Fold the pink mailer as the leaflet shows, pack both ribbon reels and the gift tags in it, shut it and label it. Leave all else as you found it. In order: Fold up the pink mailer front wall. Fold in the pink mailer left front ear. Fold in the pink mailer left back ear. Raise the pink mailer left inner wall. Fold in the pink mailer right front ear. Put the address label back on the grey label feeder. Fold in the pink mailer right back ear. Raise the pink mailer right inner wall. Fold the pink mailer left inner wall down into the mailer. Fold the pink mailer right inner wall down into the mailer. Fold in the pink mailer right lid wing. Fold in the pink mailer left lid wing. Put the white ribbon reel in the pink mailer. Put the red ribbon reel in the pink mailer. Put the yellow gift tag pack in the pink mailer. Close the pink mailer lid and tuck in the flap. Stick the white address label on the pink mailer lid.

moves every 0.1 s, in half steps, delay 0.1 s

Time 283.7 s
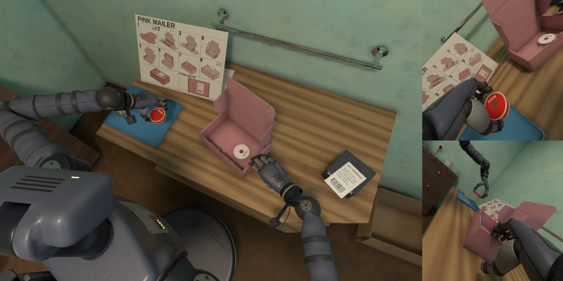C565 R514721315471581550447442562060t515509625i521584625m504585625r487585622l473587609e543682201 L424705372499600499420499440057t514488625i521415626m504417625r487422622l473420610e325646352

L600496455500496500500e604476586
L602500458e619472583
L602500461500498500500e628474572
L602504461498498501500
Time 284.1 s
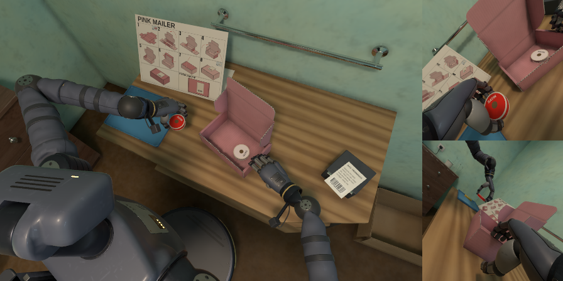C565 R514721315471581550447442562060t515509625i521584625m504584625r487585622l473587609e543682201 L445704362499600500421499438057t514488625i521415626m504417625r487422622l473420610e349641369

Ri501498501 L604504467500496500500
Rm501483499 L605506468
Ri501498501 L605506473e629496520
L606508480e619496510
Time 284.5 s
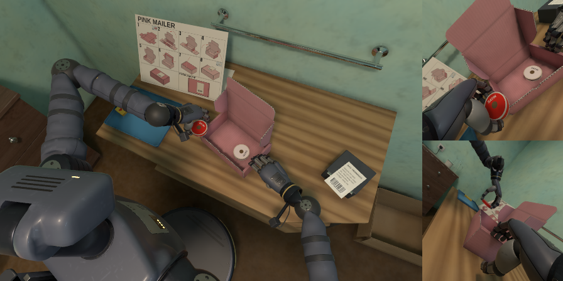C565 R514721315471581550447442562061t515509625i521585626m504585625r487585622l473587609e543682201 L467705355499600500423499437057t514488625i521415626m504417625r487422622l473420610e378640377

Ri500498500 L607512496e606506502
Rm501483498 L601524508e596512494
L573556507
Ri500497500 L544584503
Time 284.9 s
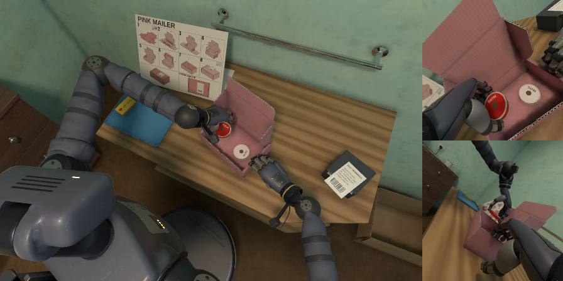C565 R514721315470581550447442562061t515509625i521585625m504585625r487585622l473587609e543682201 L487711354499600500423499437057t514488625i521415626m504417625r487422622l473420610e398643376

L518598502
L506590501e515552494
L498574501e507538495
L500552503
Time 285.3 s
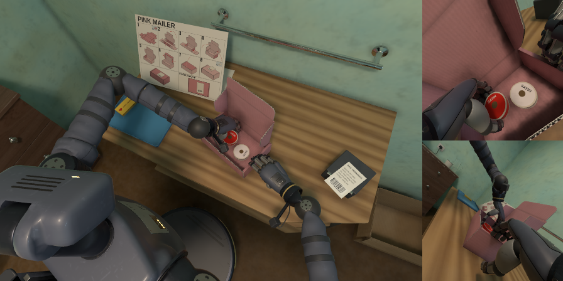C565 R514721315471581550447442562061t515509625i521585625m504585625r487585622l473587609e543682201 L489729354499600500423499437057t514488625i521415626m504417625r487422622l473420610e403653375

Rm500482498 L500528503t502484498i499513499m501504500
hold
hold
L501502502
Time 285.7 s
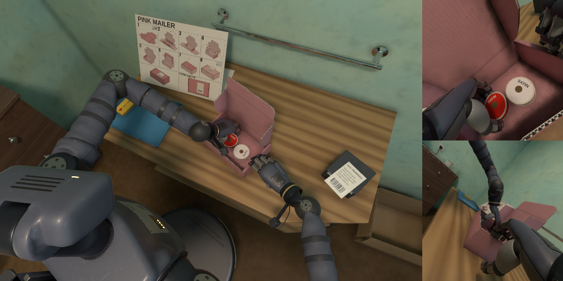C565 R514721315470581550447442562060t515509625i521584625m504585625r487585622l473587609e543682201 L489732354499600500423499437057t515488625i521415626m504417625r487422622l473420610e403655375

Ri500497500
hold
Lt501492500i500506500m500502500
Lt499500500i500501500m500501500
Lt500501500i500498500m500498500r500498500l500498500
Lt500502500i500497500m500497500r500497500l500497500
Lt500503500i500496500m500496500r500495500l500497500
Lt500507500i500495500m500495500r500490500l500493500
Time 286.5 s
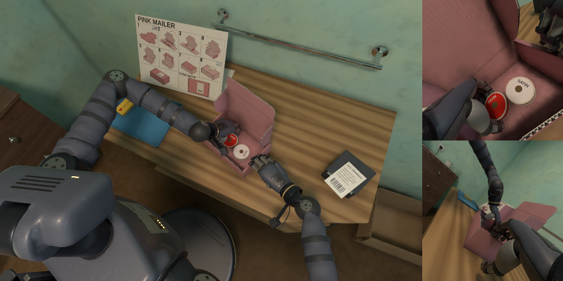C565 R514721315470581550447442562060t515509625i521584625m504585625r487585622l473587609e543682201 L489732354499600500423499437062t515491625i521412626m504415625r487420622l473418610e403656375

Li500497500r500490500
Lt500503500i499500500l500496499
Rm501482498 Li500501500l500497499
Ll499496499
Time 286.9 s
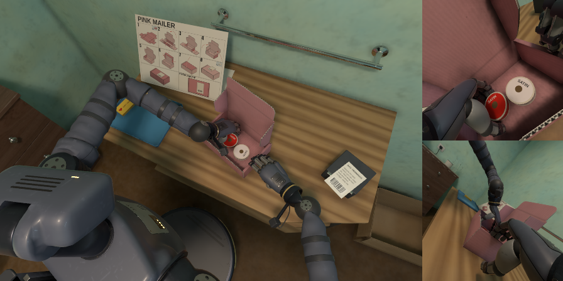C565 R514721315470581550447442562060t515509625i521584625m504585625r487585622l473587609e543682201 L489732354499600500423499437072t515496625i521409626m504410625r487410622l473412610e403656375

L504488502
L504460502
L501430502
L497414500e487446506
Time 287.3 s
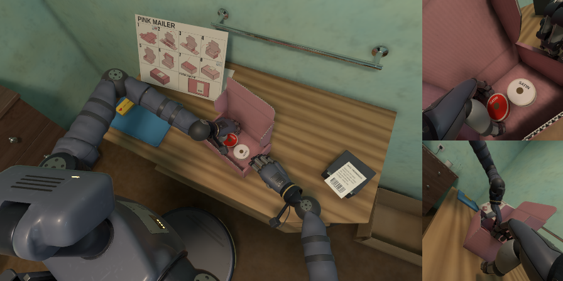C565 R514721315470581550447442562060t515509625i521584625m504585625r487585622l473587609e543682201 L489727354500600500423499437072t515496625i521410626m504410625r487410622l472408608e402651376

Re502500503 L483410497e477440506
L461414496e456444506
L436432499e428458509
L413462505e407478506
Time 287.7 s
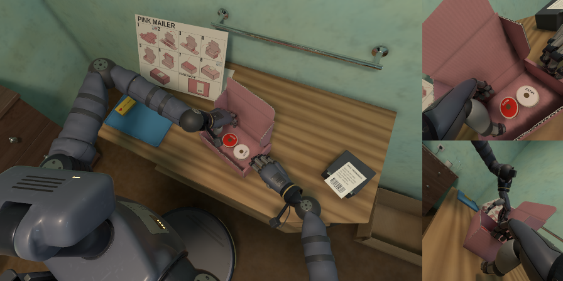C565 R514721315470581550447442562061t515509625i521584625m504585625r487585622l473587609e543682201 L483708353500600500423500437072t515496625i521410626m504410625r487409622l472408608e392640377

L403484521e392490500
L407494545e378498493
L412498559e375502482
L409504559498498501500e377508471
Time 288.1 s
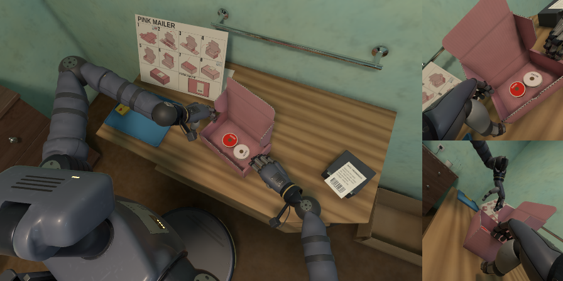C565 R514721315470581550447442562060t515509625i521584625m504585625r487585622l473587609e543682201 L463704359500600500423500437072t515496625i521410626m504410625r487409622l472408608e367639375

L406506554498496501500e380510461
L402508549498494501500
L403508546500494500500
L403510543501494502500
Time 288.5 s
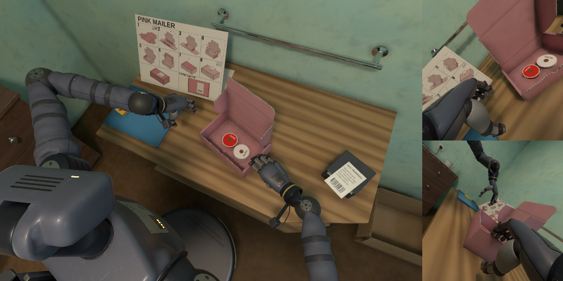C565 R514721315470581550447442562060t515509625i521584625m504584625r487585622l473587609e543682201 L442704370500600499425499434072t515496625i521410626m504410625r487409622l472408608e341642365

L402510541501492502500
L400510543498492501500
L400508543498492501500
L402508541500494500500e429522413
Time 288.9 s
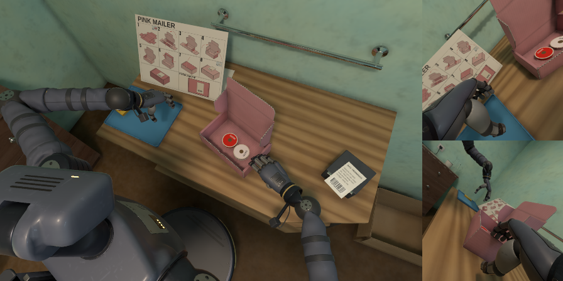C565 R514721315470581550447442562060t515509625i521584625m504584625r487585622l473587609e543682201 L420706379500600499428499430072t515496625i521410626m504410625r487409622l472408608e322646348

L401510540501494502500e439526413
L401510540501492502500
Rm501483498 L401508540498492501500
L401510540498494501500
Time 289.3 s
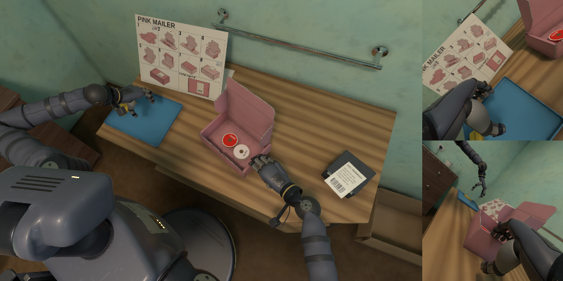C565 R514721315471581550447442562060t515509625i521584625m504584625r487585622l473587609e543682201 L399708387500600500432500427072t515496625i521410626m504410625r487409622l472408608e310651331

L401508540501494502500e474508438
L401510540501492502500e481514445
L404510538498492501500
L413508536498494501500
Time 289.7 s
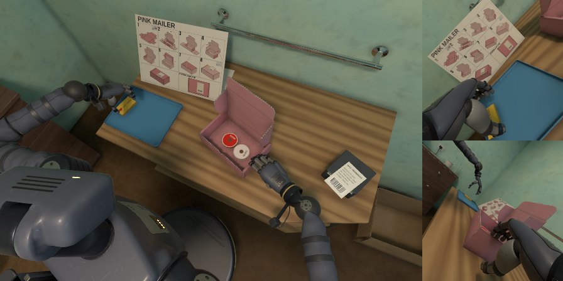C565 R514721315471581550447442562060t515509625i521584625m504584625r487585622l473587609e543681201 L377709395500600500436500423072t515496625i521410626m504410625r487409622l472408608e306652319

L437506525
L472502512501498502500
L496502505
hold
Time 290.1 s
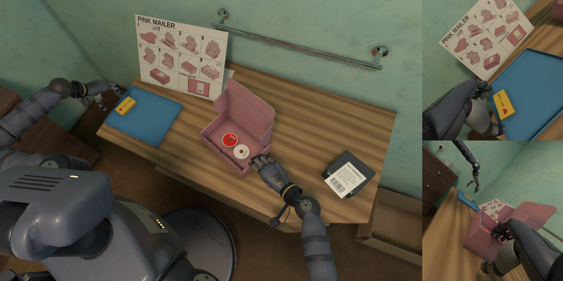C565 R514721315471581550447442562060t515509625i521584625m504584625r487585622l473587609e543681201 L366710399500600500438499422072t515496625i521410626m504410625r487409622l472408608e305652316

L504500502500500500500
hold
hold
L509514513t500510500i500491500m500490500r500490500l500492497
L516526526t501516498i500487499m500483500r500487500l500487494
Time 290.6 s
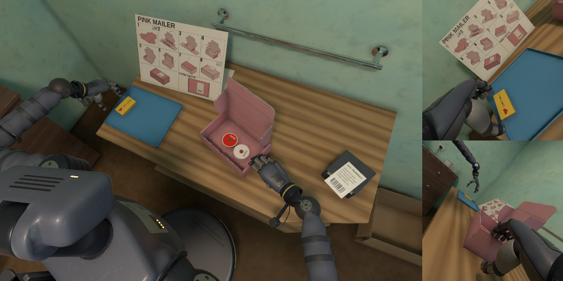C565 R514721315471581550447442562060t515509625i521584625m504585625r487585622l473587609e543681201 L366711399500600500438500422077t515499625i521407626m504408626r487407622l472407608e306652317

Ri500498501 L517532532e511502536
L516534530500498500500i500494499r500493499
L514536524i500496499
Ri500497500 L513538518t500501500
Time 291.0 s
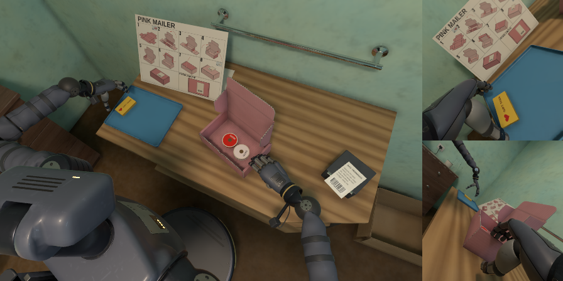C565 R514721315470581550447442562061t515509625i521585626m504585625r487585622l473587609e543682201 L369718405500600499438499421096t515512623i521394624m504394625r487394622l473397603e308652325

L506540513
L503538508
L503534505
L504532502
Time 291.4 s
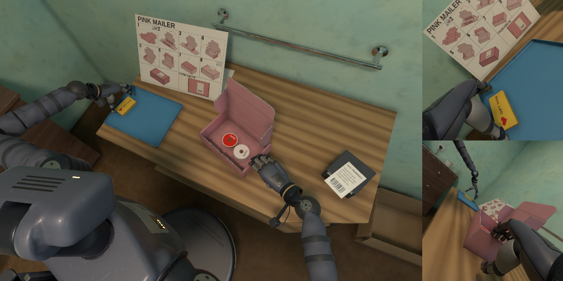C565 R514721315470581550447442562060t515509625i521584626m504585625r487585622l473587609e543682201 L370726407500600500438499421096t515513623i521396625m504394625r487394621l472397603e310651329

Ri500497499 L504528502
L501524502
L501520502
L503516500
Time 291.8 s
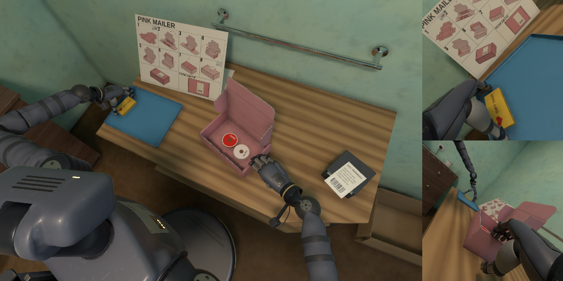C565 R514721315471581550447442562060t515509625i521584625m504584625r487585622l473587609e543682201 L370731407500600500438500421096t515513623i521396625m504394625r487394621l472397603e311650331

Ri500498500
hold
Rm500483498 L501502502
Lt500492502i500508501m500509500r500509500l500507504
Lt500488502i500512501m500512500r500513500l500509505
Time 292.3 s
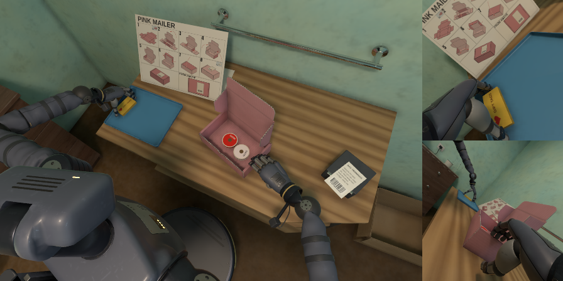C565 R514721315470581550447442562060t515509625i521584625m504584625r487585622l473587609e543682201 L370732407500600500438500421096t515512623i521396625m504394625r487394621l473397603e311650332

Ri500498501 Lt500492501m500512500l500504502
L503500500500500500500t500497501i500496499m500497500r501500500
Lt500489502i500496500m500496500
Lt500482503i499502501m500499500r500498500
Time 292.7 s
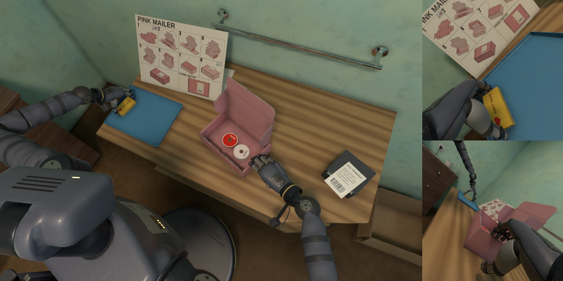C565 R514721315470581550447442562060t515509625i521584626m504584625r487585622l473587609e543682201 L370732407500600500438500421090t516506625i521401626m504401626r487403621l473403606e311650332

L502502503t500483502i499506501m500503500r500503501
Lt499485501i500509502m500506500r500505501l500501500
Rm501483498
Ri500497500
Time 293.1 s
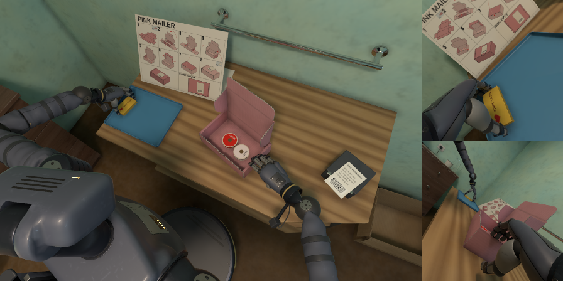C565 R514721315470581550447442562060t515509625i521584626m504584625r487585622l473587609e543682201 L370732407500600500438500421086t516501625i521401626m504401625r487401622l473404606e311650332

Lt499485501
L503476500e493510483
L506434498
Ri500498499m501484498 L519410485
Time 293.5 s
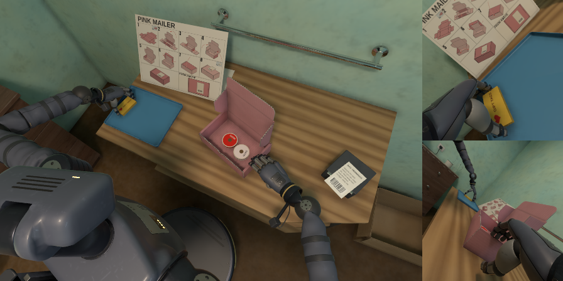C565 R514721315470581550447442562060t515509625i521584626m504584625r487585622l473587609e543681201 L370729407500600500438500421086t516502625i521401626m504401625r487401622l473404606e310652329

L538416464500502500500
L555432447500504500500
Ri501498500 L566450437498506501500e494508485
L572464432498508501500
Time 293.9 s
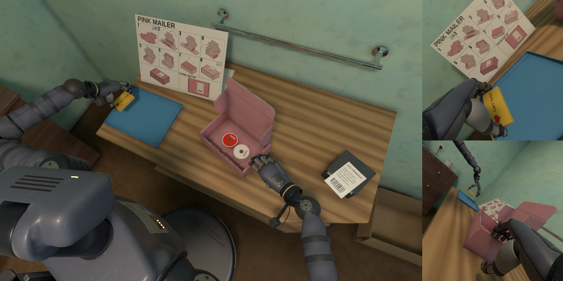C565 R514721315470581550447442562060t515509625i521584625m504585625r487585622l473587609e543682201 L377713400500600501437501422086t516502625i521401626m504401625r487401622l473404606e308651324

L577472432500508500500
L583478434497508500500
Ri500497501 L590484440497508500500
L594488446500508500500e527496559
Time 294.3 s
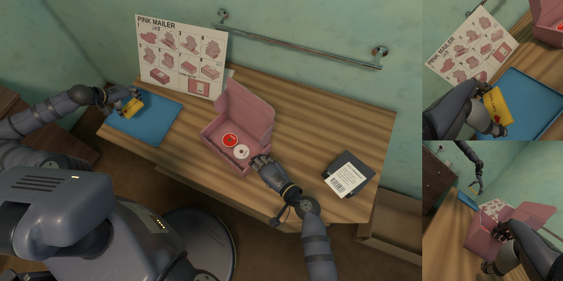C565 R514721315471581550447442562061t515509625i522584625m504585625r487585622l473587609e543682201 L395706383500600500433500426086t516502625i521401626m504401625r487401622l473404606e309651328

Rm501484499 L595492448500508500500
L599494453499508498500
Ri499497500 L600498455497508500500
L601498459498508501500
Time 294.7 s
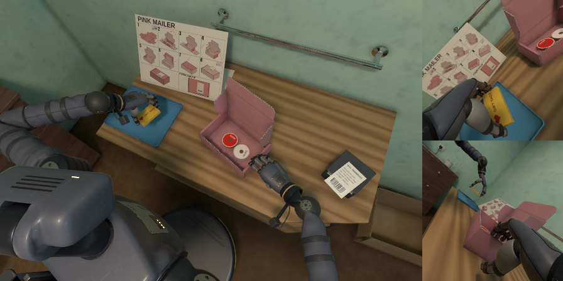C565 R514721315471581550447442562061t515509625i521585626m504585625r487585622l473587609e543682201 L415704372500600500428500430086t516502625i521401626m504401625r487401622l473404606e320647346

L602500461500508500500
L603502462500508500500
L604502464500508500500e622476583
Rm501483499 L604502467500506500500e628474572
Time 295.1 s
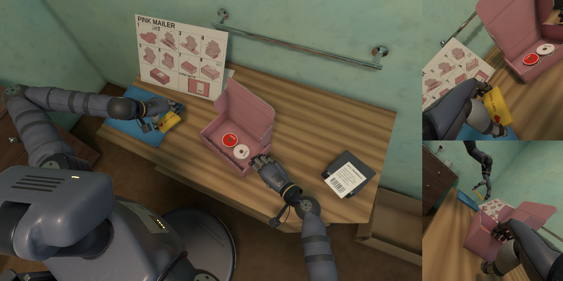C565 R514721315471581550447442562061t515509625i521585626m504585625r487585622l473587609e543682201 L436704364500600500424500434086t516502625i521401626m504401625r487401622l473404606e343642366

L604504467499504498500e632482557
L604504467e631486545
L605504468500502500500
Rm500483498 L606504470
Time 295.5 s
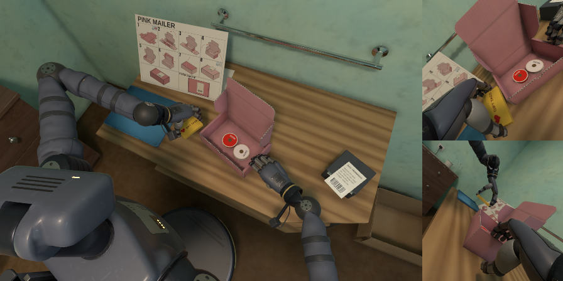C565 R514721315471581550447442562061t515509625i521585626m504585626r487585622l473587609e543682201 L458705356500600500423500436086t516502625i521401626m504401625r487401622l473404606e371639376

L605504473
L606506477e616500499
Rm501483498 L608510483e609500492
Ri501496500 L597526488e596514487
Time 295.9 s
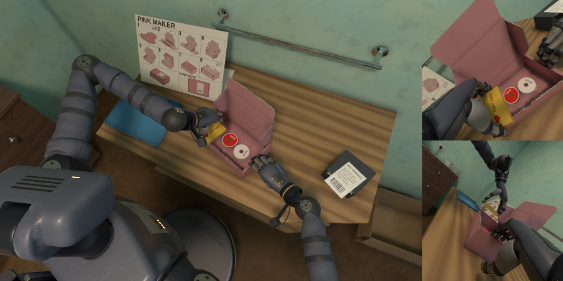C565 R514721315470581550447442562061t515509625i521584626m504584625r487585622l473587609e543682201 L480706350500600500423500437086t516502625i521401626m504401625r487401622l473404606e397639376

L579552491e580532486
L551576493e555544488
L523586498
L506580501
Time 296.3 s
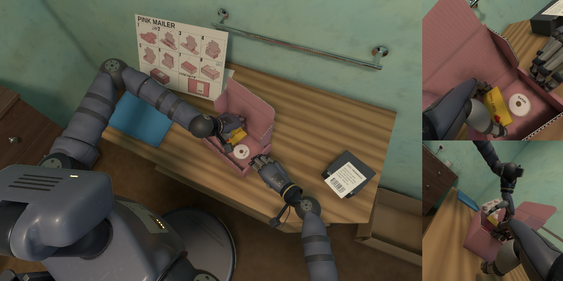C565 R514721315470581550447442562060t515509625i521584626m504584625r487585622l473587609e542681201 L494715348499600500423500437086t516502625i521401626m504401625r487401622l473404606e409644374

L501560504
L500540503
hold
Ri499497499 L501506502
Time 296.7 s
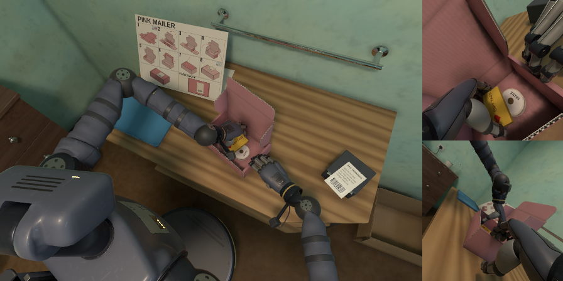C565 R514721315470581550447442562060t515509625i521584626m504584625r487585622l473587609e543682201 L495728348500600500422500437086t516502625i521401626m504401625r487401622l473404606e410653373

hold
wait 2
Lt500489501i499505501m500504500r501503500l500501501
Lt500496500i500502500m500501500r500501500l500500501
Ri500498501m501484498 Lt500501500i500499500m500499500r500499500l500499500
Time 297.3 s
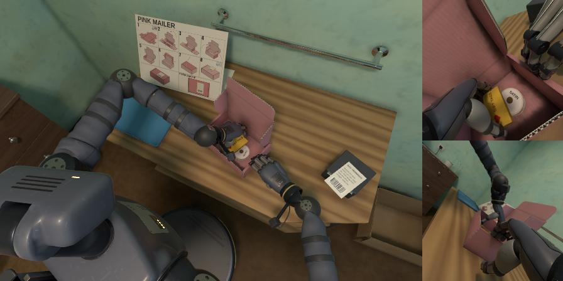C565 R514721315470581550447442562060t515509625i521584625m504584625r487585622l473587609e543682201 L495728348500600500423500437087t516503625i521401626m504401625r487401621l473403606e410653373

Lt500502500i500498499m500497500r500497500l500498499
Lt500502500i500497499m500496500r500497500l500496498
Lt500503500m500496500r500496500l500495498
Lt500506499i500495498m500495500r500495500l500493496
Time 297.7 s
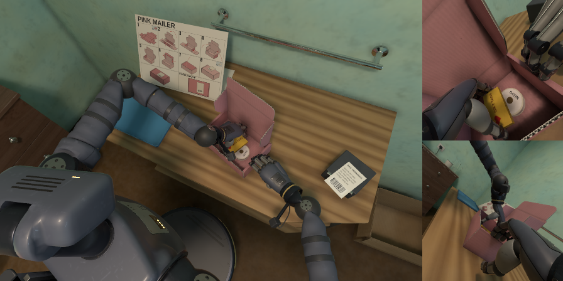C565 R514721315470581550447442562060t515509625i521584625m504585625r487585622l473587609e543682201 L495728348500600500423500437093t515507624i521400626m504397625r487398621l473401605e410653373

Lt500506498i500493498r500496500l499492496
Ri501498500m500484498 Lt500504499i500491497l499496497
Li500495498
Li500499500l499500500
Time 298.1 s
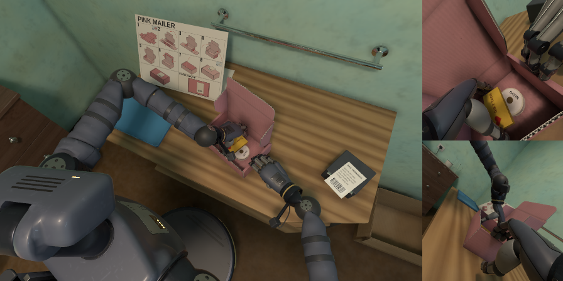C565 R514721315470581550447442562060t515509625i521584625m504584625r487585622l473587609e543682201 L495728348500600500423500437096t515513623i521394624m504394625r487394621l473397603e410653373

hold
Ll499498499
hold
hold
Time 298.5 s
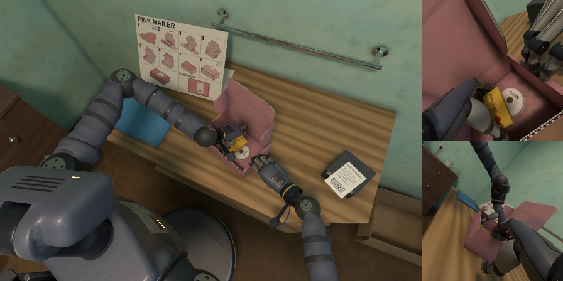C565 R514721315470581550447442562060t515509625i521584625m504584625r487585622l473587609e543682201 L495728348500600500423500437096t515512623i521394624m504394625r487394621l472396602e410653373

hold
Ri500498500m501484498 L503496500
L503472500
L501444502e493462505
L500420500e492446506
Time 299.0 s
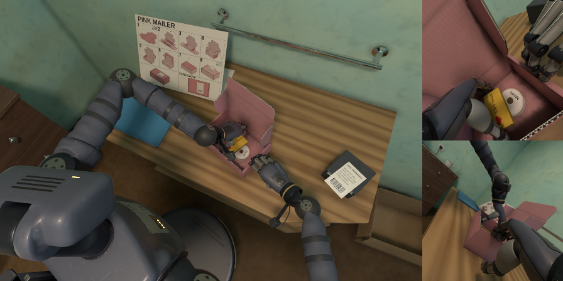C565 R514721315470581550447442562061t515509625i521584625m504585625r487585622l473587609e543682201 L495724348500600500423500437096t515512623i521394624m504394625r487394621l472395602e410650374

L495410496t500496501i500508501m500504500r500505500l500503502e486442505
L480406482t500488501i500516501m500512500r500512500l501509505e479440505
L468404471500500500500t499487501i500514501m500512500r500512500e473440504
L463402468507498493500t499487500i500512500m500512500r500512500l501509504e476442500
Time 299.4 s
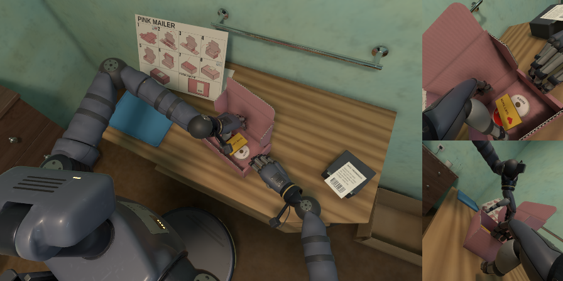C565 R514721315470581550447442562061t515509625i521584625m504585625r487585622l473587609e543682201 L492705345501600500422501437085t516504624i521407625m504402625r487403622l472401605e406637374

Ri500497500 L467402470514496485500t500488500i500512500m500512500r500512500l500509503e481444497
L483398475516496481500t500488500i500511500m500512500r500512500l500510502
L502394482518498480500t500488500i500512500m500512500r500512500l500512501
L518394490518496480500t500489500i500511500m500512500r500512500l500512500
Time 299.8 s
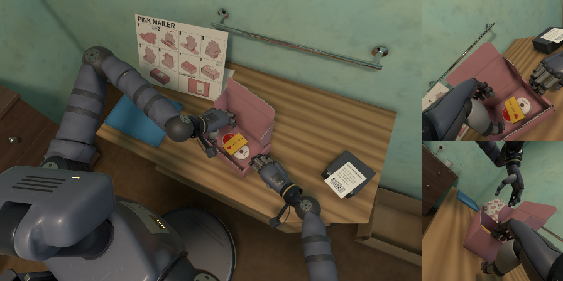C565 R514721315470581550447442562060t515509625i521584625m504585625r487585622l473587609e543682201 L486683339512599510425516436055t515489624i521421626m504417625r487418622l473414609e403626373

L530398498518496480500t500490500i500505500m500512500r500510500l500512500e513444481
L543404509518496480500t500493500i500503500m500505500r500505500l500504500e515448480
L554412521518496480500t500497500m500504500r500503500l500504500e516460481
L566440539518496480500t500501500m500501500e519484489
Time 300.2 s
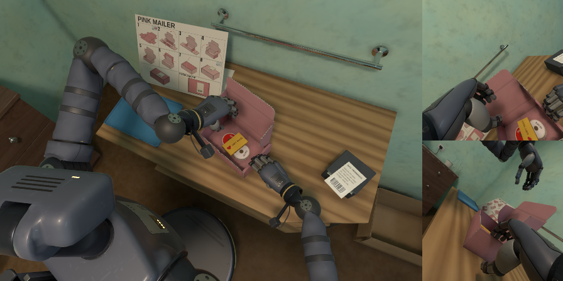C565 R514721315471581550447442562060t515509625i521584625m504585625r487585622l473587609e543682201 L493661340526593524431536437033t515477624i521430626m504429625r487429622l473426609e406615369

L576470557516498481500t500496499i500504499m500503499e523504494
L577498565511498488500t500498500i500501500m500501500e522518500
L568512562507500493500t500496500i500502500m500501500e520522501
L542512539502500496500t500501500i500499500m500499500
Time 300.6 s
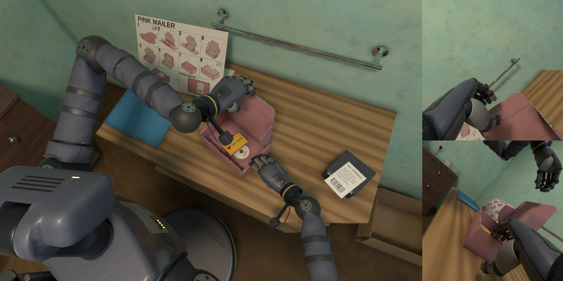C565 R514721315470581550447442562060t515509625i521584625m504585625r487585622l473587609e543682201 L508654351535587534436549440029t515475624i521432625m504431625r487430622l473428609e411617368

L516508516t500501500
hold
Li500499500
hold
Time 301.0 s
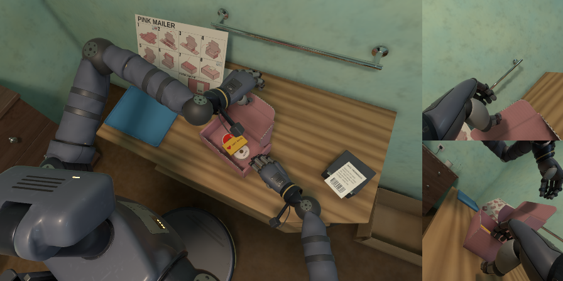C565 R514721315471581550447442562060t515509625i521584625m504585625r487585622l473587609e543682201 L512655354536587534437550440030t515475624i521431625m504430625r487430622l473428609e411618368

Ri500498501
L502504503
L505506504
Ri500497500
hold
